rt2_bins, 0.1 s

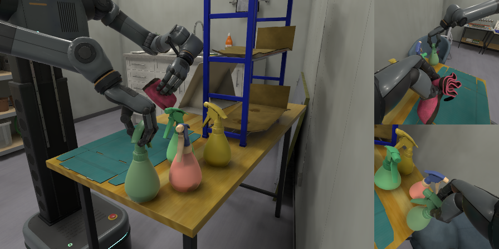R 691 -131 168, -1 0 -100, 88 48 -1, 10, tips 17 30 123, 25 58 124, 6 57 125, -13 56 121. L 508 143 219, -43 -47 -77, -74 67 0, 6, tips 11 -27 123, 23 -47 124, 6 -51 126, -12 -45 119. Base. Camera 1148 -535 413, -58 75 -34, 79 61 -1

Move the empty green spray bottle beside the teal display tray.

0 125 128 138 128 129 122 255 128 128 128 128 128 128 128 127 127 128 128 128 128 128 128 128 128 128 255 128 128 128 128 128 128 128 128 128 128 128 128 128 128 128
